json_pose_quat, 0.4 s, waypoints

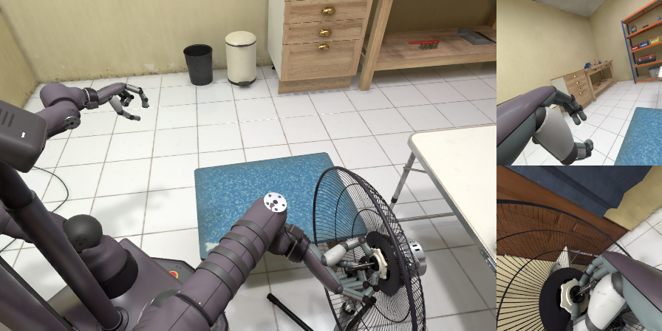R 349 -548 799, 71 -70 6, -57 -62 -53, 18, tips 14 17 122, 15 65 122, 7 35 79, -9 33 69, -22 32 62. L 427 301 794, 50 -30 -81, -87 -18 -47, 34, tips 15 -17 139, 24 -66 140, 6 -66 141, -9 -32 70, -22 -32 62. Camera -80 -558 1406, 57 45 -69, 61 -79 -2
{"right": {"position": [0.349, -0.548, 0.799], "rotation": [0.077, 0.536, -0.426, 0.724], "gripper": 0.018, "thumb": [0.014, 0.017, 0.122], "index": [0.015, 0.065, 0.122], "middle": [0.007, 0.035, 0.079], "ring": [-0.009, 0.033, 0.069], "little": [-0.022, 0.032, 0.062]}, "left": {"position": [0.427, 0.301, 0.794], "rotation": [0.059, -0.705, 0.640, -0.302], "gripper": 0.034, "thumb": [0.015, -0.017, 0.139], "index": [0.024, -0.066, 0.140], "middle": [0.006, -0.066, 0.141], "ring": [-0.009, -0.032, 0.070], "little": [-0.022, -0.032, 0.062]}}

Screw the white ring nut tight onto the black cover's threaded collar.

{"right": {"position": [0.350, -0.549, 0.800], "rotation": [-0.254, 0.274, -0.648, 0.664], "gripper": 0.003, "thumb": [0.016, 0.025, 0.121], "index": [0.016, 0.056, 0.120], "middle": [0.007, 0.035, 0.072], "ring": [-0.009, 0.034, 0.063], "little": [-0.022, 0.033, 0.057]}, "left": {"position": [0.427, 0.300, 0.794], "middle": [0.006, -0.066, 0.140], "little": [-0.022, -0.032, 0.063]}}
